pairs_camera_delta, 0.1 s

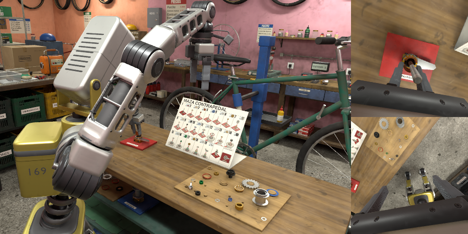R 74 -111 892, -3 95 31, 23 31 -92, 110. L -221 87 1623, 11 85 52, 85 19 -50, 29. Base. Camera 661, 3 -95 -31

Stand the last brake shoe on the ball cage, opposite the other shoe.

L: position x=+1 y=+1 z=+1 grip=-29 | base forward=+0 left=+0 turn_left=+0.0
